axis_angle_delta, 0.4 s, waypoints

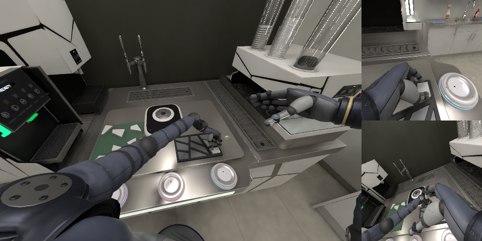R 469 -74 1383, -23 85 -47, 97 25 -2, 96, tips 15 -12 123, 21 106 124, 4 106 125, -13 107 122, -28 104 102. L 591 -1 984, -43 -38 -82, -66 75 0, 16, tips 14 -24 125, 15 -67 126, 6 -44 74, -10 -40 65, -21 -39 59. Camera 127 31 1596, 67 28 -69, 39 -92 0

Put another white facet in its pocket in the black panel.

right position: -0.1 0.1 0.0; rotation: -0.26 -0.20 0.94 0.2
left position: -0.3 0.6 2.2; rotation: -0.03 0.19 0.98 1.7; gripper: 2.0; thumb: 0.1 0.5 0.0; index: -0.1 -0.8 0.0; middle: 0.0 0.0 0.1; ring: 0.0 0.0 0.1; little: 0.0 0.0 0.1
